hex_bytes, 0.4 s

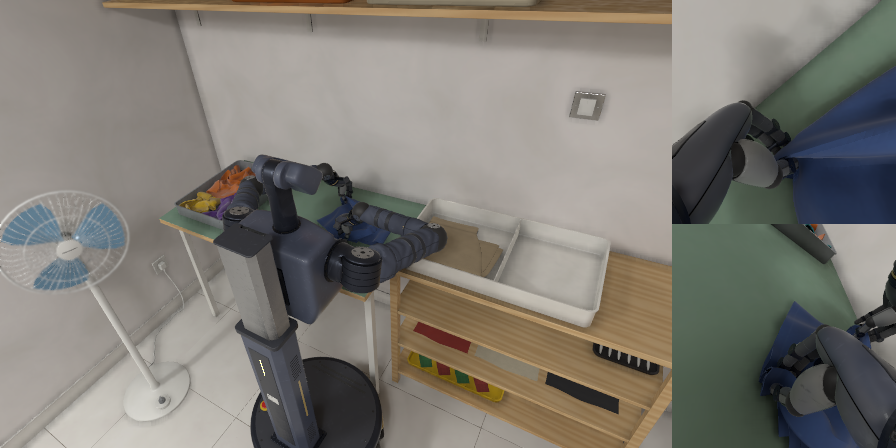R -68 1102 1374, -5 100 7, -56 -9 82, 4, tips 15 35 124, 21 55 125, 4 53 124, -13 52 122, -28 53 109. L -50 1079 1612, 3 100 -2, -60 0 -80, 4, tips 17 -37 124, 21 -57 126, 4 -55 126, -13 -50 122, -27 -51 109. Base. Camera 1880, -6 60 80, 100 9 0

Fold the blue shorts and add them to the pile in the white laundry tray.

8028087C982C81E81EF098008008008008008008008008007FF7EE7F57FB7EF801800800800800800800FFF800800800800800800800800800800800800800800800800800800
